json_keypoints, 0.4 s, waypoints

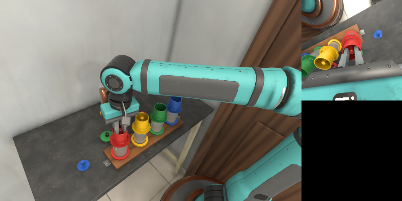R 389 343 153, 0 0 -100, 0 100 0, 17. Camera 32 492 613, 62 -46 -63, -51 -85 12
{"arm": {"points": [388.5, 342.2, 272.9, 388.6, 324.1, 152.8, 388.7, 361.4, 153.0]}}

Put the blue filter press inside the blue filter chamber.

{"arm": {"points": [388.7, 350.5, 302.6, 389.1, 331.7, 182.6, 389.1, 369.1, 182.6]}}
